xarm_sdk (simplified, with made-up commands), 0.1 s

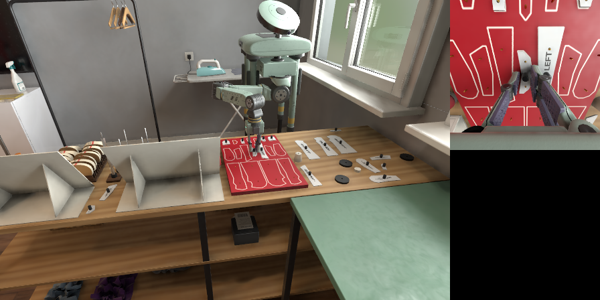R 595 -214 42, 0 0 -100, -3 100 0, 21. Base. Camera 1706 -427 666, -87 5 -49, 8 100 -4
arm.set_servo_cartesian([594.9, -214.3, 41.5, 179.9, -0.1, -178.0])
arm.set_gripper_position(149)
base.move(0.0, 0.0, 0.0)

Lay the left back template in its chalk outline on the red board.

arm.set_servo_cartesian([594.2, -213.7, 44.5, 179.8, -0.2, -178.0])
base.move(-0.1, 0.0, 0.0)
